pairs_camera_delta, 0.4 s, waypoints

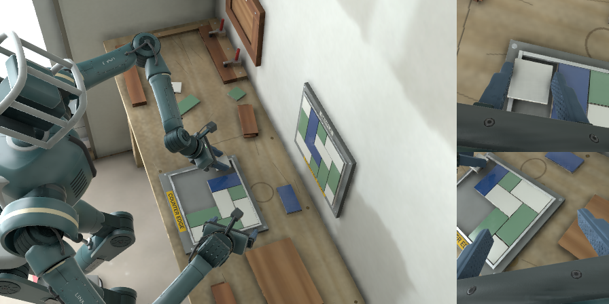R 17 204 1625, 25 -16 96, 94 28 -20, 104. L -21 27 1890, 61 29 74, 34 75 -57, 48. Base. Camera 1562, 2 -61 -79

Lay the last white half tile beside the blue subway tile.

R: position x=+0 y=+0 z=+0 rotation rx=+0.0 ry=-0.1 rz=-0.1 | L: position x=+7 y=+6 z=+3 rotation rx=+0.1 ry=+0.0 rz=+0.2 grip=-9
